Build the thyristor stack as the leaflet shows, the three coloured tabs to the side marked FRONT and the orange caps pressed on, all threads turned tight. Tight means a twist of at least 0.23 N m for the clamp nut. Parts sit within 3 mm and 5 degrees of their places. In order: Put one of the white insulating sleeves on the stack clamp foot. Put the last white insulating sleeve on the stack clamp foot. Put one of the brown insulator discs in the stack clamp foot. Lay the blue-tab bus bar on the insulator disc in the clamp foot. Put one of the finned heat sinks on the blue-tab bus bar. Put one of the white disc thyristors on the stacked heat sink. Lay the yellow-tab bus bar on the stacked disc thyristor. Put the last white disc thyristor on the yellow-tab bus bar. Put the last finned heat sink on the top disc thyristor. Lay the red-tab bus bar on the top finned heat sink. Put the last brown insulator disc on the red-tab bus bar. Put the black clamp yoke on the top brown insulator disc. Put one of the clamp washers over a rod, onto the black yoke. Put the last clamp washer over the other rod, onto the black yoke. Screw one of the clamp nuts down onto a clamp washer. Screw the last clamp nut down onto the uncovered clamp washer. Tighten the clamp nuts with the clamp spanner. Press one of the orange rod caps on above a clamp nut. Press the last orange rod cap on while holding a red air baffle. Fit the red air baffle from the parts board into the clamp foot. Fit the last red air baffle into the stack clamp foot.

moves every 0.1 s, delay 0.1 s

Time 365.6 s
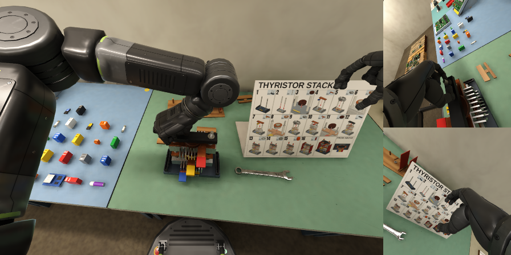C552 R603559322500600500500500600062t515508624i523585625m506585626r490541566l479539559e639544237 L489589310500600501600500505008t520470606i518439606m507455562r491458556l479459551e440526307 E500548

hold
Lt499503501
Lt499503501
Lt499503501
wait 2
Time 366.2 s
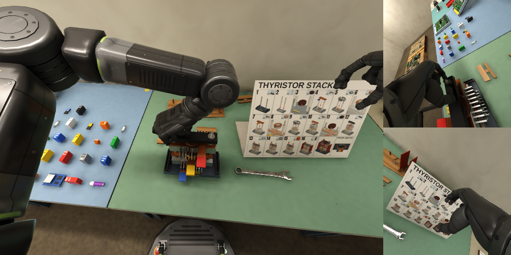C552 R603559322500600500500500600062t515508624i523585625m506585626r490541566l479539559e639544237 L489589310500600501600500505013t519474606i518436607m507455562r491458556l479459551e441526307 E500548

hold
L500500501500494500500e504495499
L500499501500484500500e505489497
L500499501500466500500
L500500500500450500500e498501500
L500500501500440499500
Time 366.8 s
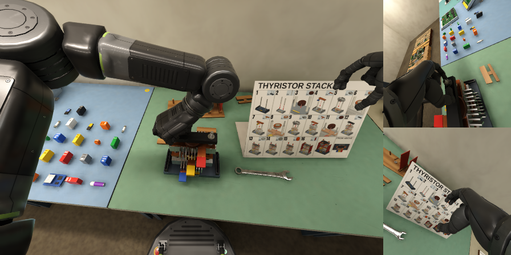C552 R604559322500600500500500600062t515508624i523585625m506585626r490541566l479539559e639544237 L490588310500600501595500532014t518474607i518436607m507455562r491458556l479459551e441524307 E500548

L500500501500438499500t501500501e484505500
L500500500500438499500e475504498
L500499500500437499500
L499500501500437499500t502500501
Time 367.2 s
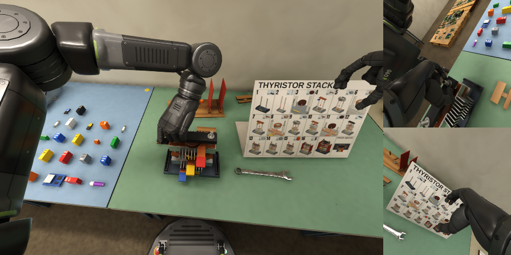C552 R603559322500600500500500600062t515508624i523585625m506585626r490541566l479539559e639544237 L490589310500600501542499591014t519474607i518436607m507455562r491458556l479459551e432526306 E500548

L499500501500438499500e456505490
L498500501500439499500e454499485
L498500501500439499500t501500501e452492479
L498500501500438499500
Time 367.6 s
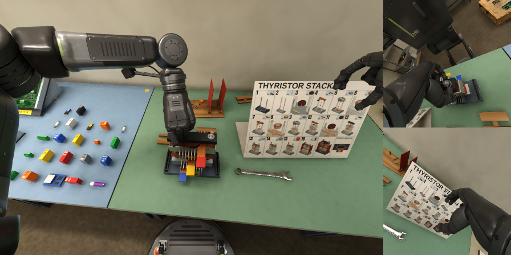C552 R603559322500600500500500600062t515508624i523585625m506585626r490541566l479539559e639544237 L491589311499600501472499596013t520473607i518436607m507455562r491458556l479459551e420527303 E500548

L498499500500438499500e456484471
L498500500501438498500
L497500499501439498500t498497500i500502501m500502512r499502510l500502509e472466465
L498500499501441499500t498494500i501504501
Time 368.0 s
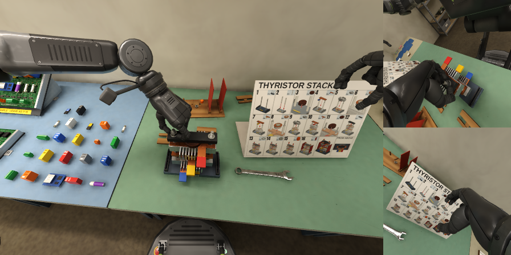C552 R604559322500600500500500600062t515508624i523585625m506585626r490541566l479539559e640544237 L490589312499600501407499536012t520472607i518436607m507455563r491458556l479459551e401518290 E500548

L499500498501444499500e518430465
L499500498501460499500i500499500
L498500498t501498498i500501499l501500500
L499501498500510500500t501495496i500505497m500500497r500500497l501500497
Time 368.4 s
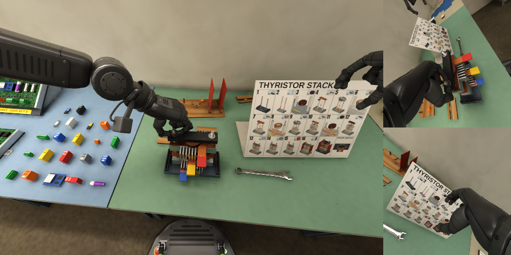C552 R604559322500600500500500600062t515508624i523585625m506585626r490541566l479539559e640544237 L490588312500600501404500473007t517469607i518439608m506457574r490460566l478461560e407498280 E500548

L499501498500534501500t501492495i501509496
L499500499500550501500m500500497r500500497
L499500498501558501500t500490495i501508497m500500497r500500497l501500497
L500500498501560500500t500491496m500500497r500500497e518541532
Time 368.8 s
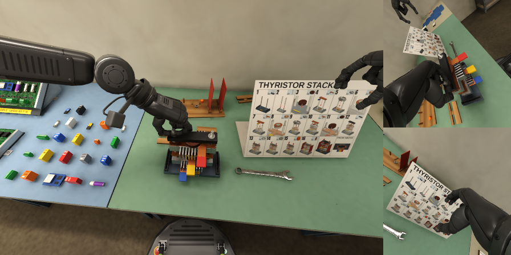C552 R604558322500600500500500600062t515508624i523585625m506585626r490541566l479539559e640544237 L490588312499600500400499506005t518468606i518441606m506456572r490460563l479461557e400514287 E500548

L500500497500562500500m500500497
L501500497500562500500m500500497r500500497l500500498e542517530
L500500497500563500500
L500500497500563500500m500500497r500499497l500500498e549508523
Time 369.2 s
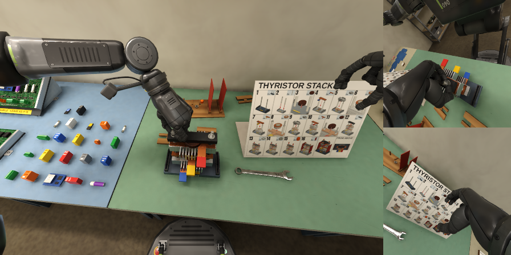C552 R604559322500600500500500600062t515508624i523585625m506585626r490541566l479539559e640544237 L490589311499600501433499574005t518468607i518441607m507456568r490460560l479461555e409527298 E500548

L500500497500563500500e550504519
L500500496500561501500m500500497r500499498l500499498e549496514
L500500496500561501500e545494510
L499500496500562501500e540495507
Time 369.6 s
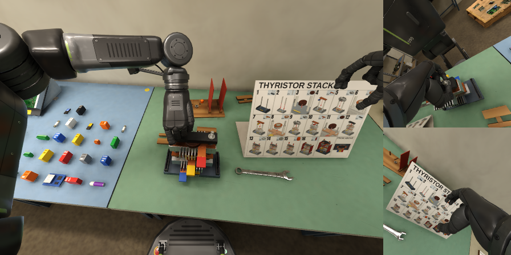C552 R604559322500600500500500600062t515508624i523585625m506585626r490541566l479539559e640544236 L490588311500600501515499599005t519468607i518441607m507456564r490459557l479460552e430528306 E500548

L499500496500563501500m500499499r500499499l500499499e534495504
L499500496500562501500e527495502
L499500496500562501500e522489499
L499500497499550501500t499495498i501504499e515489498
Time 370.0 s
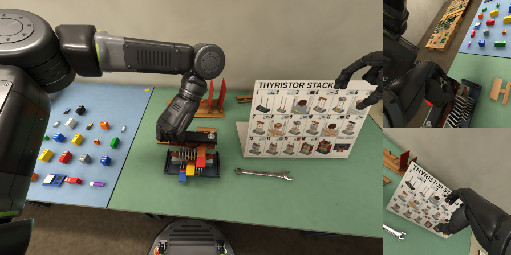C552 R604559322500600500500500600062t515508624i523585625m506585626r490541566l479539559e639544236 L490588310500600501581499558006t520468607i518441607m507455563r490459556l478459551e440525307 E500548

L499500497499529501500t499500500i500501500m500501500r500501500l500501500
Lt500501500i500499500
L500500497500503500500t499502500i500499500
Lt499503501i500498500
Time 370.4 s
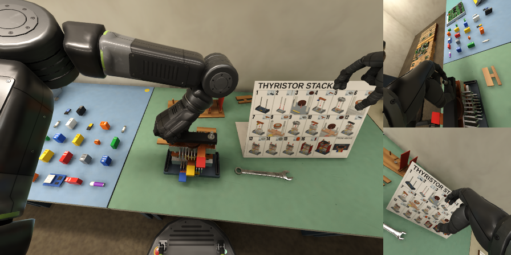C552 R603559322500600500500500600062t515508624i523585625m506585626r490541566l479539559e639544237 L489589311500600501596500527007t521469607i518440607m507456563r490460556l478460551e441524307 E500548

Lt499504501i500497500
L499500499t499504501i499497500
Lt499504500
hold
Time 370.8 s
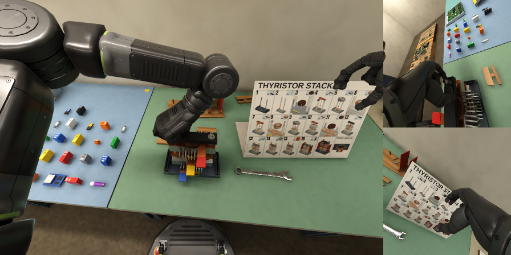C552 R603559322500600500500500600062t515508624i523585625m506585626r490541566l479539559e639544237 L490589310500600501596500527010t520472607i518437607m507456563r490460556l478460551e442524307 E500548

Lt499503500
hold
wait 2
Lt498499500i500498500m500500511r500500509l501501508
Li500500501
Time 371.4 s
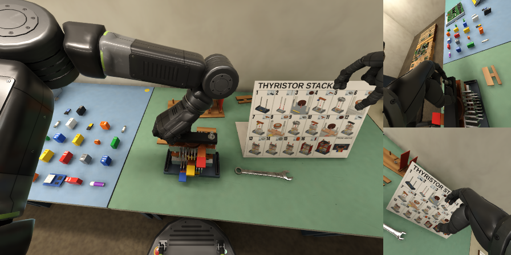C552 R603559322500600500500500600062t515508624i523585625m506585626r490541566l479539559e639544237 L490589310500600501596500527014t519475606i518436607m507456563r491460556l478460551e441524307 E500548

Lt498496499i500503499m500500507r499500506l501500506
Lt500494498i501505498m500500498r499499499l500499499
Lm500500497l501500497
Lt500501501i499496501m500500502r500500502l500500502
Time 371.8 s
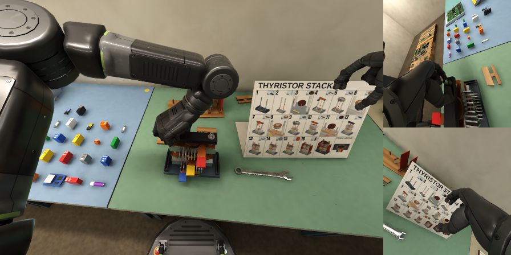C552 R603559322500600500500500600062t515508624i523585625m506585626r490541566l479539559e639544237 L490589310500600501596500526007t517470605i518439606m507457570r490459562l479460556e441524307 E500548

Li499495502m500500502r500500502l500501503
Li499495502m500501503l500500503
L499499499500498500500t500502501m500500502r500500502
L499500499500492500500t500501501
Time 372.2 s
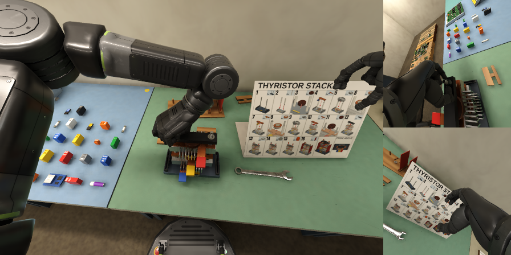C552 R603559322500600500500500600062t515508624i523585625m506585626r490541566l479539559e639544237 L489589310500600501596500527011t517472606i518435607m507457573r490460565l478461559e441524307 E500548

L500500500500482500500
L500500500500467499500i500499501
L500500500500453499500e491506501
L500500500500445499500t501500500
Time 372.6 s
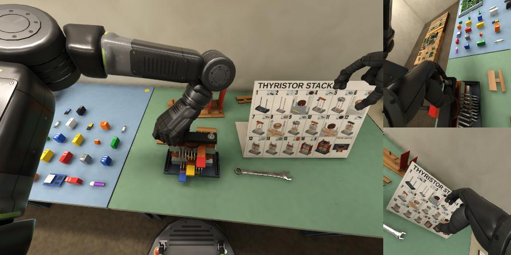C552 R603559322500600500500500600062t515508624i523585625m506585626r490541566l479539559e639544237 L490589310500600501584500554012t517472607i518434608m507457574r490460566l479461560e441525307 E500548

L500500501500444500500e478501497
L500500501500444499500
L500500501500443499500i499500501e467498493
L499500500500443499500t500499500
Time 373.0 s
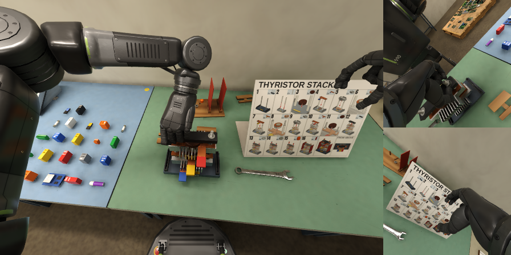C552 R603558322500600500500500600062t515508624i523585625m506585626r490541566l479539559e639544237 L490588310500600501526499596012t518472607i518434608m507457574r490460566l479461560e433526306 E500548

L498499500500443499500i500501500e458497487
L498499500500444499500i500501499
L498499501501443499500i500502499e457490479
L498500501501443499500t501496498i501506497m500500499r500500499l500500499
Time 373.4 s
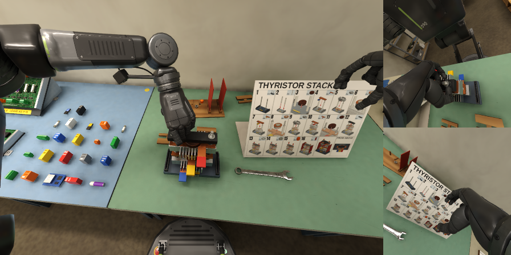C552 R604559322500600500500500600062t515508624i523585625m506585626r490541566l479539559e639544237 L490589311499600500454499589013t517472607i517433609m507457574r490460566l479461560e418525302 E500548

L499499502501447499500t502492497i502511496m500500497r500500497l501500497e461493476
L500499504500466499500t501490496i501513494
L500499506501489499500i501511495m500500497r500500497
L499499507501520499500m500500497r500500497l501500497
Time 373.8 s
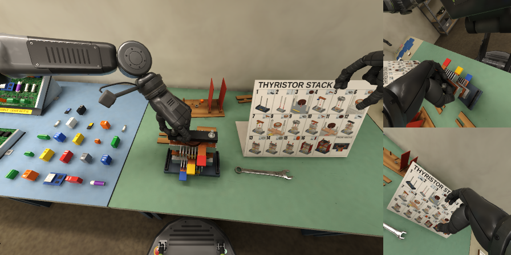C552 R604558322500600501500499600062t515508624i523585625m506585626r490541566l479539559e640544238 L490589310498600499414499551010t519470606i518435608m506455573r490460564l479461557e404523295 E500548

L499499507501543499500m500500497e527516521
L500500505500557499500m500500497r500500497e541514526
L501500503500560500500i500501500m500500497r500500497l500500498e546509524
L502499502500561500500m500500497l500500498
